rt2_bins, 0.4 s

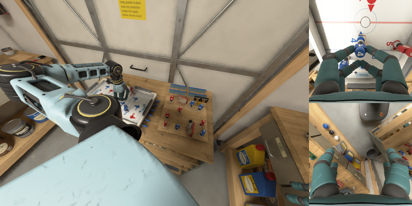R 357 -201 290, 0 0 -100, 0 100 0, 112, tips 19 -66 131, 19 66 131, -19 66 131, -19 -66 131. L 210 567 93, -1 -1 -100, 86 51 -1, 19, tips 19 17 129, 19 -18 130, -19 -5 126, -19 4 126. Base. Head 53 50. Camera 97 63 604, 38 52 -77, 80 -60 0

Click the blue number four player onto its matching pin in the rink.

0 128 128 128 128 128 128 0 128 128 128 128 128 128 128 128 128 128 128 128 128 128 119 128 128 128 246 128 128 128 128 128 128 128 128 128 128 128 128 128 128 128 128 128
